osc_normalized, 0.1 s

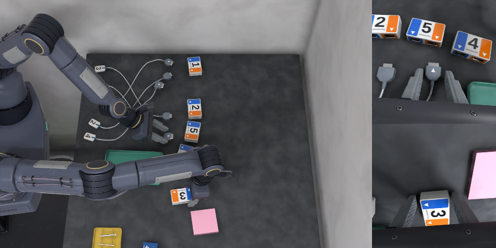R 626 -269 17, -26 0 -97, 0 -100 0, 58. L 570 -49 24, 66 -11 -74, -17 -99 0, 36. Camera 529 -966 1662, 6 50 -86, 99 -14 -1

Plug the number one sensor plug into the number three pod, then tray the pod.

[0.000, 0.000, 0.000, 0.000, 0.000, 0.000, 0.03, 0.003, 0.000, -0.007, 0.000, 0.000, 0.000, 0.36]
